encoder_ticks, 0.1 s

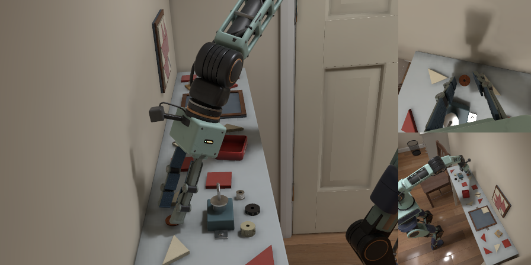R joints 24 62 46 80 -65 35 -145, 733 54 35, 42 7 -90, 16 -99 -1, 50. Torso joints 385. Base. Camera 839 726 518, -22 -87 -44, -95 29 -8
2320,2757,2567,2963,1310,2449,398,50,385,0,0,2048

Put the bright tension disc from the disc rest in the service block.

2356,2727,2576,2994,1322,2459,417,71,385,0,0,2048
